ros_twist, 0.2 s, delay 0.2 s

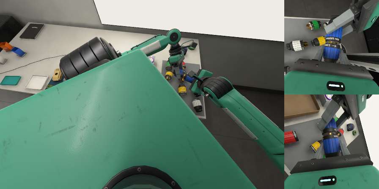R 497 194 180, 29 64 -71, 65 41 64, 49. L 468 245 173, -3 -69 -73, -85 -36 38, 49. Camera 85 53 694, 21 35 -91, 85 -52 0

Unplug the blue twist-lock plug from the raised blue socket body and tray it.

right_twist: {linear: {x: 0.000, y: 0.001, z: 0.000}, angular: {x: 0.00, y: 0.00, z: 0.00}}
right_gripper: {position: 0.039}
left_twist: {linear: {x: -0.003, y: 0.004, z: -0.001}, angular: {x: 0.02, y: -0.06, z: 0.01}}
left_gripper: {position: 0.039}
